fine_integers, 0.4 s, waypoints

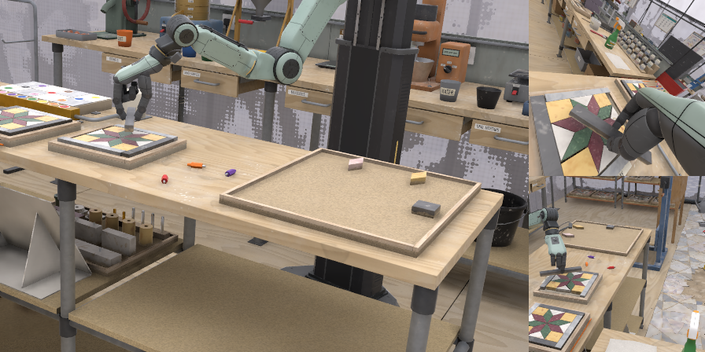R 712 -201 90, 2 -1 -100, 77 -64 3, 7, tips 19 37 149, 21 73 150, 8 54 76, -13 52 67. Base. Camera 1836 1290 535, -71 -63 -31, -68 73 8
71192,-20148,9043,28271,13190,239,714,1878,3723,14850,2113,7259,14973,832,5434,7562,-1343,5165,6701,0,0,0

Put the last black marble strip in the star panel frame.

75003,-26190,8000,30105,7851,144,0,2250,6340,13980,2548,4872,14004,830,5435,7551,-1341,5169,6693,-5,0,3
